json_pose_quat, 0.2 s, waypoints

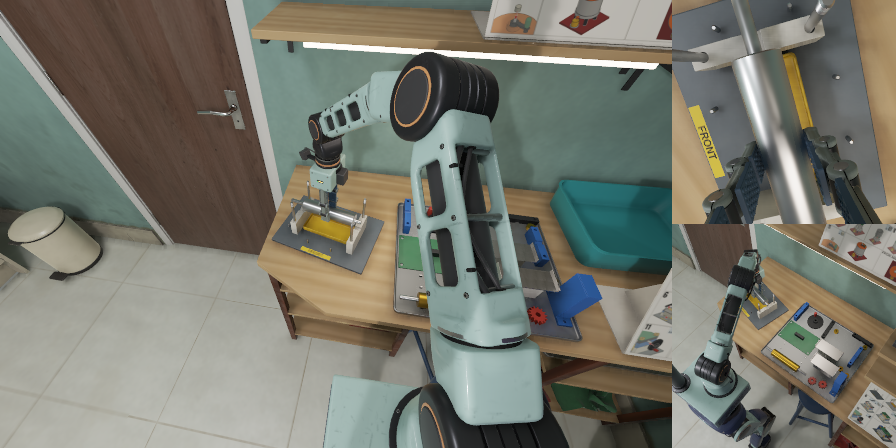R 567 248 108, 0 0 -100, 96 -28 0, 39. Base. Camera -3 146 737, 63 9 -77, 14 -99 0
{"arm": {"position": [0.567, 0.248, 0.108], "rotation": [0.000, 0.799, 0.602, 0.001], "gripper": 0.039}, "base": [0.000, 0.000, 0.000]}

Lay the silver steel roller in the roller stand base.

{"arm": {"position": [0.566, 0.248, 0.095], "rotation": [0.000, 0.799, 0.602, 0.002], "gripper": 0.029}}
